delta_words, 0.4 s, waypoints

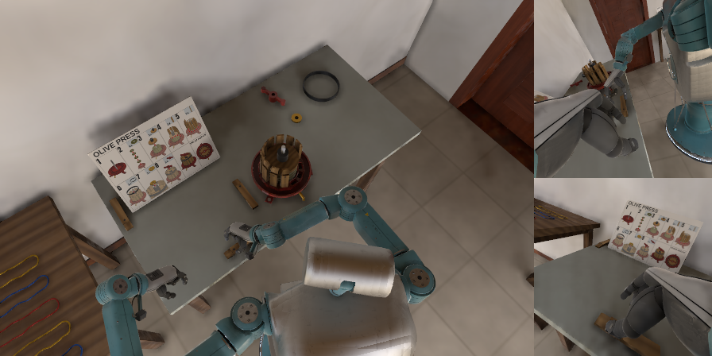R -109 1278 351, -32 91 -28, -65 0 76, 30, tips 15 16 125, 15 78 126, 6 43 74. L -261 1162 179, 27 94 -21, -63 0 -78, 20, tips 15 -23 124, 15 -72 126, 6 -43 74. Base. Camera 2107, 1 90 43, 100 -1 0

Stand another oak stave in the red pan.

R left 2 down 24 near 2 tipnear 3 cw 4 tipleft 3 open 1t500500500i500500500m500500500 L right 0 open 1t500501500i500500500m500500500 B500500500
